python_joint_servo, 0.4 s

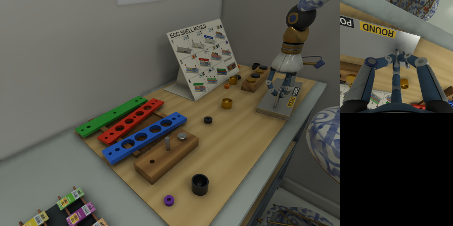R joints 11 17 -5 135 2 29 -100, 359 -87 82, -1 0 -100, 15 99 0, 6, tips 0 -10 146, 10 6 146, -9 5 145. Torso joints 550. Base. Camera 201 628 425, 60 -58 -55, -72 -70 -5
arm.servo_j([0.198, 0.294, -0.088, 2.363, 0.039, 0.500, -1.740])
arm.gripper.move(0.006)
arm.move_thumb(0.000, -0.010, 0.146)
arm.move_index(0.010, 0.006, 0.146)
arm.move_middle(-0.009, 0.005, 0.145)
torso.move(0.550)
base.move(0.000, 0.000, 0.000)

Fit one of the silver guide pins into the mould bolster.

arm.servo_j([0.202, 0.323, -0.084, 2.370, 0.044, 0.467, -1.745])
arm.gripper.move(0.000)
arm.move_thumb(0.001, 0.005, 0.138)
arm.move_index(-0.009, -0.005, 0.133)
arm.move_middle(0.009, -0.005, 0.133)
